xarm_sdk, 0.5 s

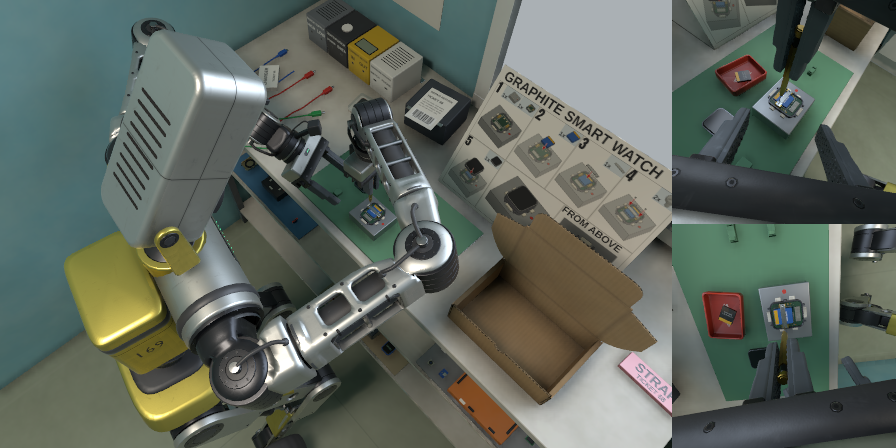R 431 46 126, 0 0 -100, -97 -26 0, 8. L 386 96 104, 47 -63 -61, -80 -60 0, 70. Base. Camera 90 -458 1017, 22 45 -86, 85 -52 -5
right.set_servo_cartesian([431.1, 45.5, 125.6, -179.9, -0.1, -75.0])
right.set_gripper_position(65)
left.set_servo_cartesian([385.6, 96.1, 103.8, -179.9, -52.2, -53.5])
left.set_gripper_position(543)
base.move(0.0, 0.0, 0.0)

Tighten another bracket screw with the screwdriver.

right.set_servo_cartesian([427.5, 46.0, 123.5, -180.0, 0.1, -136.9])
right.set_gripper_position(0)
left.set_servo_cartesian([385.8, 96.4, 103.6, -180.0, -52.2, -53.4])
base.move(0.0, -0.1, 0.0)
